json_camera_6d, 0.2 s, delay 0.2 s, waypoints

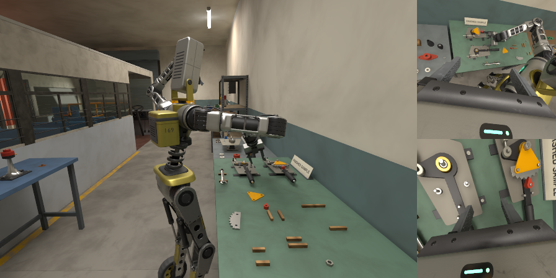R 291 124 1204, 33 82 47, 94 -31 -13, 62. L -69 -379 1332, 64 74 -19, -37 8 -93, 110. Base. Camera 495, -2 -98 -22
{"right": {"position": [0.291, 0.124, 1.204], "rotation": [-0.036, -0.484, 0.874, 0.942, -0.308, -0.131], "gripper": 0.062}, "left": {"position": [-0.069, -0.379, 1.332], "rotation": [0.673, -0.665, -0.324, -0.369, 0.078, -0.926], "gripper": 0.110}, "base": [0.000, 0.000, 0.000]}

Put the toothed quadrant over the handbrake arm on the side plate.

{"right": {"position": [0.301, 0.150, 1.087], "rotation": [-0.031, -0.436, 0.899, 0.931, -0.340, -0.133], "gripper": 0.062}, "left": {"position": [-0.069, -0.379, 1.331], "rotation": [0.673, -0.665, -0.325, -0.369, 0.080, -0.926], "gripper": 0.110}, "base": [0.001, 0.000, 0.000]}
